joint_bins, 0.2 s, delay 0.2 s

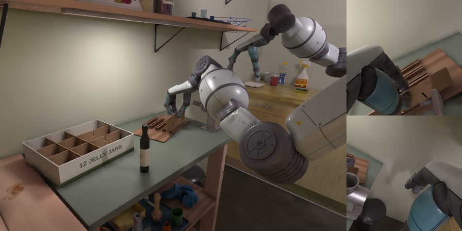R joints 82 35 -56 118 36 -98 62, 698 -59 272, 0 0 -100, 100 0 0, 119, tips 21 -14 152, 30 130 154, 6 130 155. L joints 57 24 -31 94 4 -83 51, 831 212 83, 7 2 -100, -92 -38 -8, 0, tips 22 -48 152, 29 -67 154, 5 -67 154. Torso joints 465. Base. Camera 159 853 408, 69 -64 -34, -66 -75 5

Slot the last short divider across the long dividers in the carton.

128 128 128 128 128 128 128 255 128 128 128 128 128 128 128 128 128 134 128 134 126 120 111 137 1 128 128 128 128 128 128 128 128 128 128 128 128 128
